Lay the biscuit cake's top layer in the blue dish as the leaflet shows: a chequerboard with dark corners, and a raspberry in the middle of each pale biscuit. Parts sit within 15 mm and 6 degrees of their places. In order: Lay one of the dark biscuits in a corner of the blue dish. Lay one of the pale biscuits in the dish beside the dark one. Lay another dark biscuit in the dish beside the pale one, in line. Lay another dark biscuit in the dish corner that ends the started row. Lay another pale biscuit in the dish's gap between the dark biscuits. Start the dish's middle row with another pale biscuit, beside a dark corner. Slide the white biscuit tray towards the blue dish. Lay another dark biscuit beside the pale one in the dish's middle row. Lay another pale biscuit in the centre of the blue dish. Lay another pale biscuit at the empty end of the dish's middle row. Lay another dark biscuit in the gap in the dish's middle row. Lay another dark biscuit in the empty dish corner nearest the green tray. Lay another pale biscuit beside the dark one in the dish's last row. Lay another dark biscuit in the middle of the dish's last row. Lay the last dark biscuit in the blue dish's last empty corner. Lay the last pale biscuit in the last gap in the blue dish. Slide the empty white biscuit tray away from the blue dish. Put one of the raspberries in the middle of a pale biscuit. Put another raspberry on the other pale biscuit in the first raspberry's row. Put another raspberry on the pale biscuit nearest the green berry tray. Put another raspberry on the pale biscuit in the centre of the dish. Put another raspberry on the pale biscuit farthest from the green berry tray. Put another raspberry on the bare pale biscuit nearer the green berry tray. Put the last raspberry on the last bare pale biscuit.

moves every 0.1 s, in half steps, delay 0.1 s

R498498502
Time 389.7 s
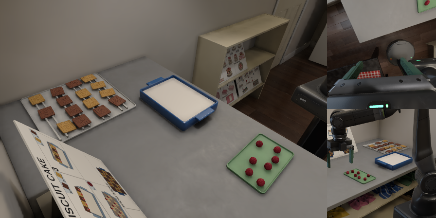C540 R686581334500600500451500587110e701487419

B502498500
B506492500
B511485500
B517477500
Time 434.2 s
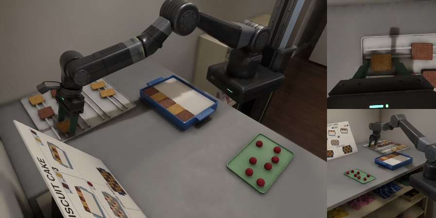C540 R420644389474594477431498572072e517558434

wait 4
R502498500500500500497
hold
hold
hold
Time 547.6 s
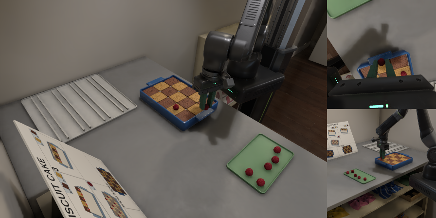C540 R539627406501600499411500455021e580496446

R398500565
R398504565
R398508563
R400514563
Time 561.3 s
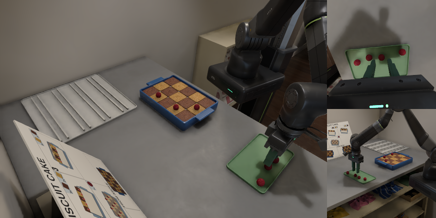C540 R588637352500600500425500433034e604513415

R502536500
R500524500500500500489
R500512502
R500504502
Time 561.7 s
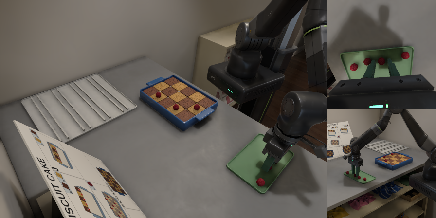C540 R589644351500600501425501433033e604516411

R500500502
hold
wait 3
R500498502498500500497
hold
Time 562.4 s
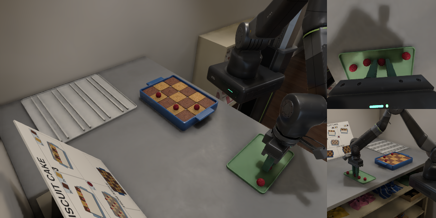C540 R589644351500600500425500433023e604516411

hold
hold
hold
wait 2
R498480502
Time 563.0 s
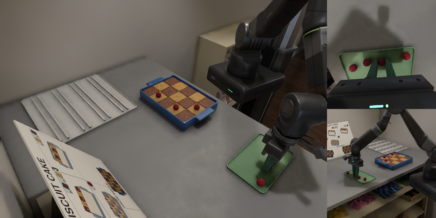C540 R589644351500600500425500433021e605516411

R493460509
R473446534
R452446560
R461464548
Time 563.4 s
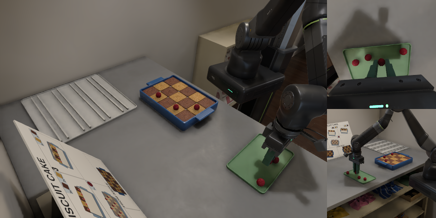C540 R585636356500600500425500433021e601508420

hold
R500500500502500500500
hold
hold
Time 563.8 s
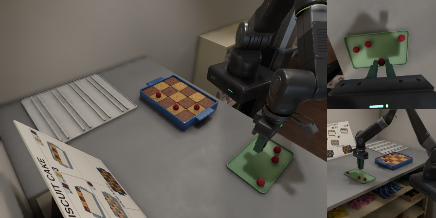C540 R581633360500600500425500433021e601507421

R488486516
R474476532
R452470560
R432472585
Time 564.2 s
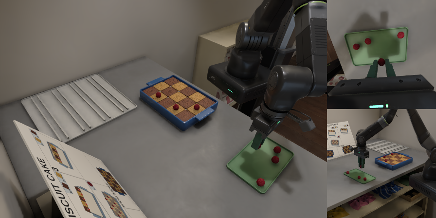C540 R577630364500600500425500433021e598503427

R419476599
R416482601
R414488602
R414492604
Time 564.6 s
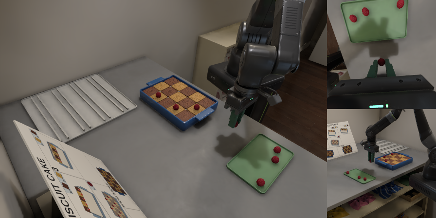C540 R560625385501600500425500433021e590497439

R414496606
R414498604
R414504604
R414512604
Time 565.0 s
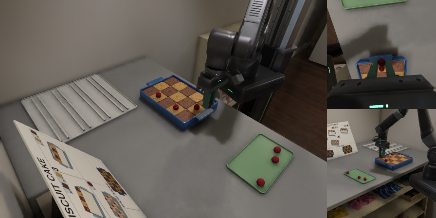C540 R542625406501600500425500433021e581494449

R418522599
R424528590
R443528567
R466524543
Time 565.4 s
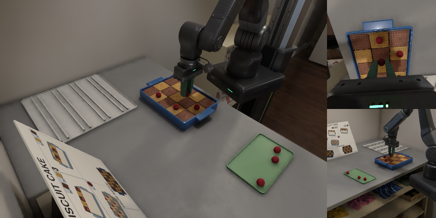C540 R525629426501600500425500434021e570496453

R485522520500500502500
R497518507
R500514500
R500508500
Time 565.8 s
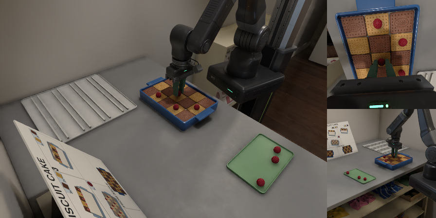C540 R522634430500600500425500434021e567497452

hold
R502500502
hold
hold
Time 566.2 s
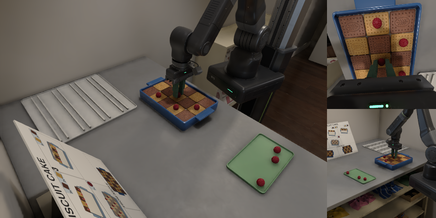C540 R522635430500600500425500434021e566498451

hold
hold
hold
R502498500
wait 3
R500500502500500500509
hold
hold
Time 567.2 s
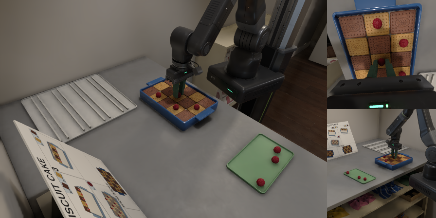C540 R522635430500600500425500434021e566498451

hold
hold
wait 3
R504478499
R513462490500500500504
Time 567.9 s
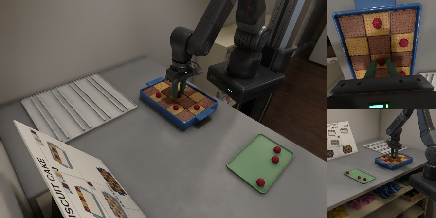C540 R522635430500600500425500434030e567497452

R543464461
R575478430
R592490414
R598496409
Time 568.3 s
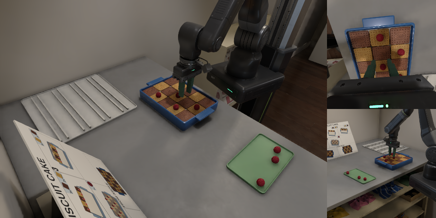C540 R533628419500600500425500434034e578494450

R598500409
R598502409
R598506409
R598508409
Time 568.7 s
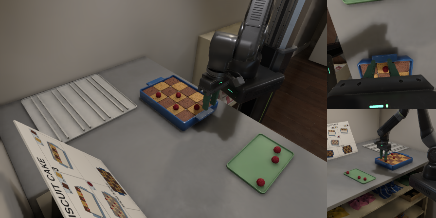C540 R553628399500600500425500434034e589496442

R598510407
R596512407
R596514409
R596516409
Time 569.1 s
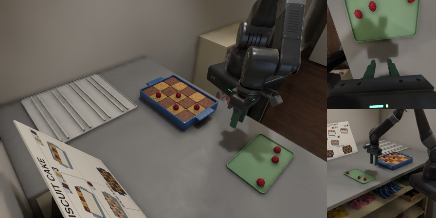C540 R574631380500600500425500434034e598500431

R594520411
R587522418
R564520438
R539514462
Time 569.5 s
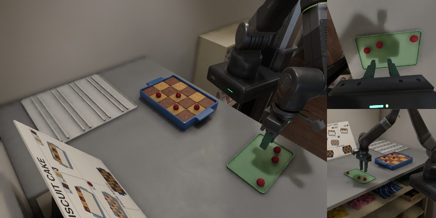C540 R593635361500600500425500434034e608508421

R518508483
hold
hold
hold
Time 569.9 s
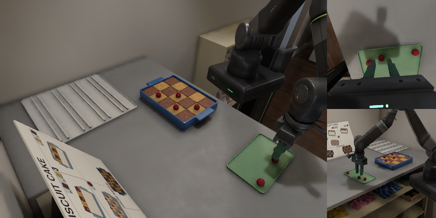C540 R597637358500600500425500434034e609509419

hold
hold
hold
R498498502
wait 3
R502516502
R502532502
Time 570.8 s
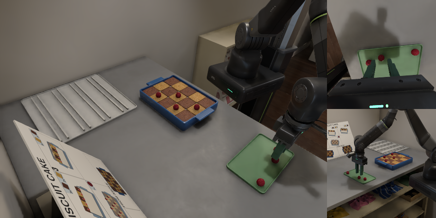C540 R597638358500600500425500434034e609510418

R502534502
R500524500500500500489
R500514502
hold
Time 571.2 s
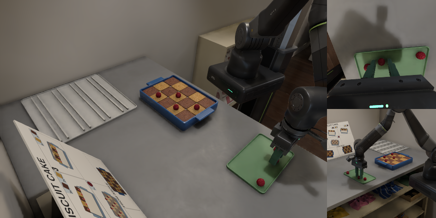C540 R597643358500600500425500434033e609513415

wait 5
R500500502500500500497
hold
hold
hold
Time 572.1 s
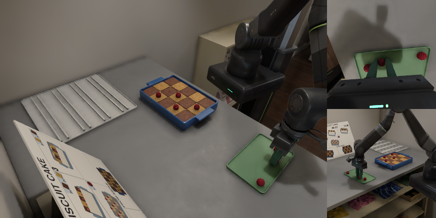C540 R597644358500600500425500434021e609513414

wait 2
R497478505
R488458512
R475458526
R481478521
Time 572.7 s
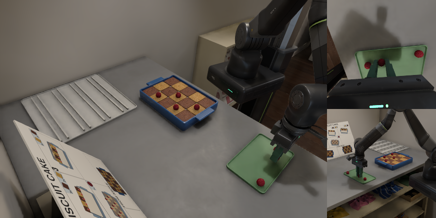C540 R595639359500600500425500433021e608509419

hold
hold
R490486512
R474474528
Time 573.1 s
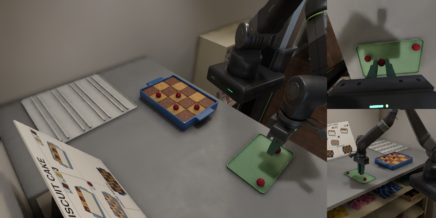C540 R594637361500600500425500434021e607508420

R451466552
R432468571
R419470583
R413476585
